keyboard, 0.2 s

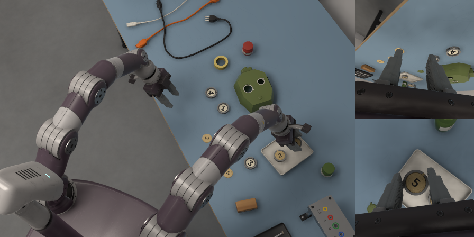R 289 1628 653, 49 87 -7, -15 0 -99, 44. L -150 1571 812, 45 87 -23, 43 2 90, 43. Camera 1692, -7 90 42, 100 8 0

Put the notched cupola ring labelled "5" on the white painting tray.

R> d2 f13 x6
